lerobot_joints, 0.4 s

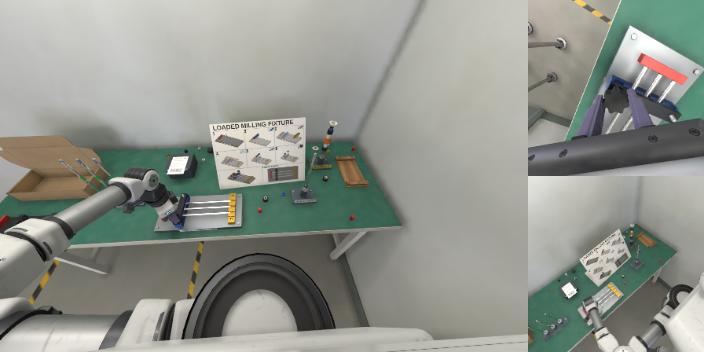R joints -95 103 111 110 85 66 -141, 574 321 88, 0 0 -100, 77 64 0, 34. Torso joints 668. Base. Head -3 50. Camera 247 -4 695, 64 -3 -77, -5 -100 0
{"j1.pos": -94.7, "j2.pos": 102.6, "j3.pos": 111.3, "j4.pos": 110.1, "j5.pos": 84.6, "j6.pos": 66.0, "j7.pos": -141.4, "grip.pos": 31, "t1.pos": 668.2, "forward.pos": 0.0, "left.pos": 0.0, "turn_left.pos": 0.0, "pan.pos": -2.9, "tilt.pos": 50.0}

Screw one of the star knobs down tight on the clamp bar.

{"j1.pos": -95.2, "j2.pos": 101.1, "j3.pos": 109.9, "j4.pos": 110.2, "j5.pos": 85.9, "j6.pos": 67.8, "j7.pos": -89.6, "grip.pos": 0, "t1.pos": 667.6, "forward.pos": 0.0, "left.pos": 0.0, "turn_left.pos": 0.0, "pan.pos": -2.9, "tilt.pos": 50.0}
